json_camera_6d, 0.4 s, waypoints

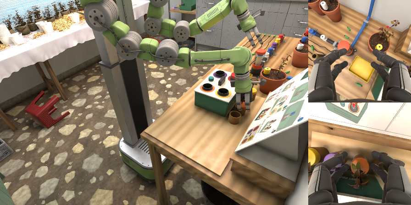R 444 8 917, 33 80 50, -46 60 -65, 57, tips 19 -36 147, 18 36 147, -18 36 147, -18 -36 147. L 564 -342 1042, 62 68 39, -23 63 -74, 61, tips 19 39 147, 18 -39 147, -18 -39 147, -18 39 147. Base. Camera 707, -11 -77 -63
{"right": {"position": [0.444, 0.008, 0.917], "rotation": [0.824, 0.014, -0.567, -0.461, 0.600, -0.654], "gripper": 0.057, "thumb": [0.019, -0.036, 0.147], "index": [0.018, 0.036, 0.147], "middle": [-0.018, 0.036, 0.147], "ring": [-0.018, -0.036, 0.147]}, "left": {"position": [0.564, -0.342, 1.042], "rotation": [0.753, -0.365, -0.548, -0.232, 0.631, -0.740], "gripper": 0.061, "thumb": [0.019, 0.039, 0.147], "index": [0.018, -0.039, 0.147], "middle": [-0.018, -0.039, 0.147], "ring": [-0.018, 0.039, 0.147]}, "base": [0.000, 0.000, 0.000]}

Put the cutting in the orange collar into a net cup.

{"right": {"position": [0.444, 0.008, 0.917], "rotation": [0.824, 0.015, -0.566, -0.460, 0.600, -0.654], "gripper": 0.032, "thumb": [0.019, -0.026, 0.147], "index": [0.018, 0.023, 0.147], "middle": [-0.018, 0.023, 0.147], "ring": [-0.018, -0.023, 0.147]}, "left": {"position": [0.564, -0.341, 1.042], "rotation": [0.756, -0.366, -0.543, -0.225, 0.634, -0.740], "gripper": 0.061, "thumb": [0.019, 0.038, 0.147], "index": [0.018, -0.039, 0.147], "middle": [-0.018, -0.039, 0.147], "ring": [-0.018, 0.039, 0.147]}, "base": [0.000, 0.000, 0.000]}
